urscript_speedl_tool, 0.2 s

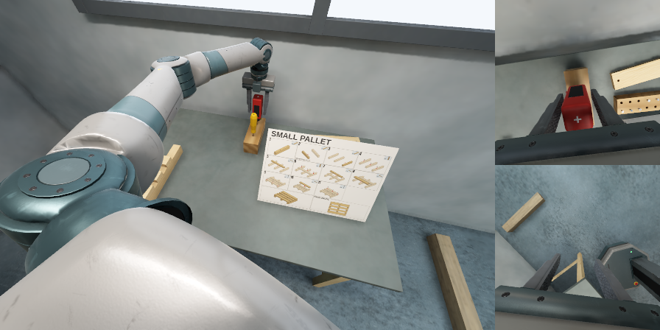R 654 451 -108, 0 100 0, -88 0 -48, 76. L 44 575 736, 0 100 0, 97 0 -24, 62. Base. Head 37 54. Camera 729, 0 81 59, 100 0 0

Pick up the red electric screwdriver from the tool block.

speedl(in_tool([0.000, 0.000, 0.000, 0.00, 0.00, 0.00]), a=5) # right
rq_move(103) # right
speedl(in_tool([0.002, -0.003, 0.001, 0.00, 0.00, 0.00]), a=5) # left
rq_move(212) # left
set_base([0.000, 0.000, 0.00])
set_head([0.00, 0.00])
